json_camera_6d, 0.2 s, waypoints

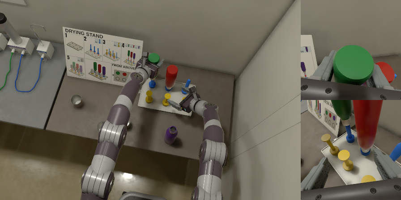R 136 -22 1342, -58 -34 74, 72 -64 27, 94. L 25 -197 1277, 41 -54 74, 88 46 -15, 59. Base. Camera 2193, 2 -37 -93
{"right": {"position": [0.136, -0.022, 1.342], "rotation": [-0.389, -0.686, -0.615, 0.716, -0.645, 0.266], "gripper": 0.094}, "left": {"position": [0.025, -0.197, 1.277], "rotation": [0.253, -0.708, -0.660, 0.875, 0.458, -0.155], "gripper": 0.059}, "base": [0.000, 0.000, 0.000]}

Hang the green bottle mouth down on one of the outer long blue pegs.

{"right": {"position": [0.136, -0.022, 1.341], "rotation": [-0.389, -0.686, -0.615, 0.716, -0.645, 0.267], "gripper": 0.094}, "left": {"position": [0.024, -0.180, 1.320], "rotation": [0.254, -0.707, -0.660, 0.875, 0.458, -0.154], "gripper": 0.054}, "base": [0.000, 0.000, 0.000]}
